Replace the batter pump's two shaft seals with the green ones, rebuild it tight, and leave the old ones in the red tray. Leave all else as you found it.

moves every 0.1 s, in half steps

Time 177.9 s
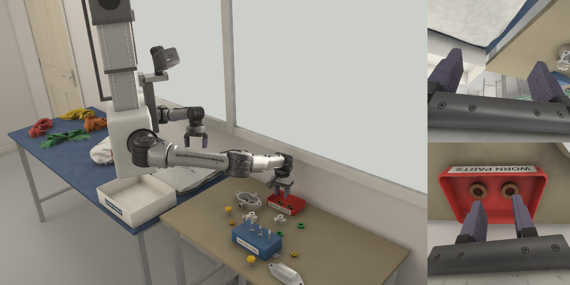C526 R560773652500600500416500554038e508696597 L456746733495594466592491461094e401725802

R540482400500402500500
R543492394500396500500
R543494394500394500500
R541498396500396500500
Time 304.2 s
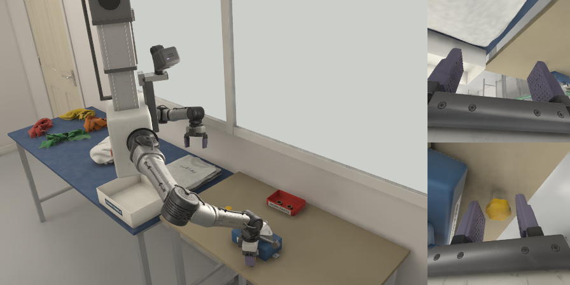C526 R516783556500600500479500402046e456691522 L456746733495594466592491461094e400725802

hold
hold
R500500500500500500474
hold
hold
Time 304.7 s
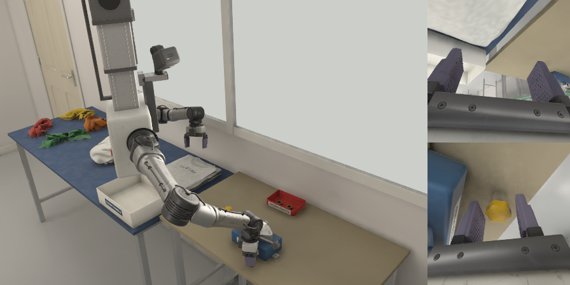C526 R516783556500600500479500402044e456691522 L456746733495594466592491461094e400725802

hold
hold
hold
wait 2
R500486500
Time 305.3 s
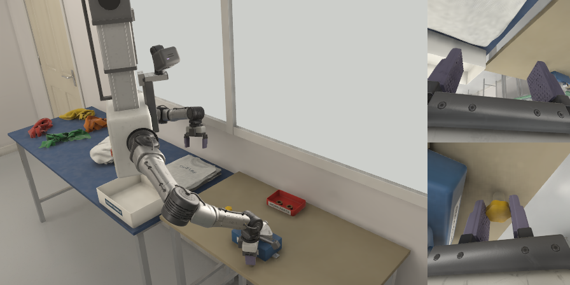C526 R516783556500600500479500402031e456691522 L456746733495594466592491461094e400725802

R502470501500498500500
R507446504500494500500
R515428513500488500500
R532416527500474500500e512480502
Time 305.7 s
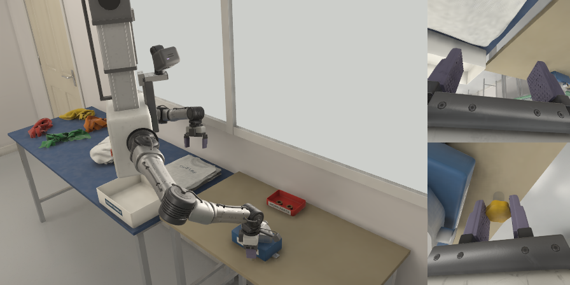C526 R517773557501600500483500401031e454689521 L456746733495594466592491461094e400725802

R546414542502460501500
R558412552500452500500
R561418557500448500500
R560432556500448500500
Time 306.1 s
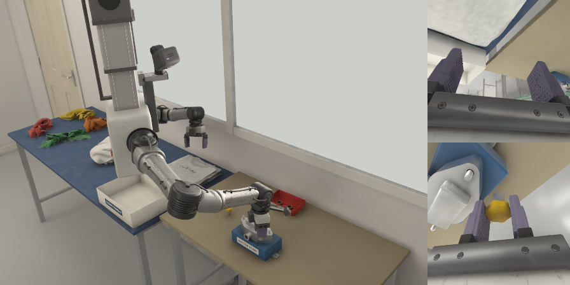C526 R528755566500600500515500401031e461686525 L456746733495594466592491461094e400725802

R555452549500452500500
R535486533500470500500
R515516513500488500500
R502520501500498500500
